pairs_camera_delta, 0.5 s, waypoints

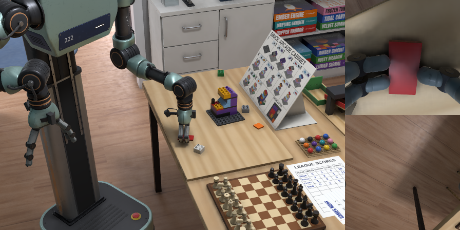R -349 95 1323, 3 84 54, 64 -43 63, 126, tips 0 -75 146, 12 74 147, -12 74 147. L 53 93 1875, 3 84 54, 16 -53 83, 26, tips 0 23 130, 12 -20 131, -12 -20 131. Base. Camera 1107, -3 -84 -54

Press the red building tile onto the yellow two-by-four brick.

R: position x=+0 y=+0 z=+0 rotation rx=+0.0 ry=+0.0 rz=+0.1 | L: position x=+0 y=-8 z=-5 rotation rx=+0.1 ry=+0.0 rz=+0.0 grip=-15 thumb thumb_x=+0 thumb_y=-2 thumb_z=-2 index index_x=+0 index_y=+2 index_z=-1 middle middle_x=+0 middle_y=+2 middle_z=-1 | base forward=+0 left=+0 turn_left=+0.0
